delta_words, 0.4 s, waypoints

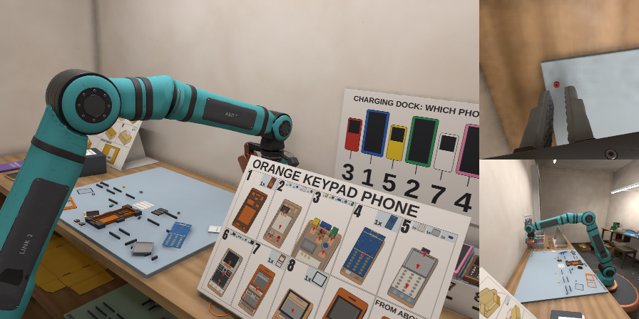R 113 445 1119, 0 100 0, -58 0 -81, 14. Base. Camera 496, 1 28 96, 100 -5 0

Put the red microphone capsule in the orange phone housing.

R right 2 down 27 away 2 B500500500
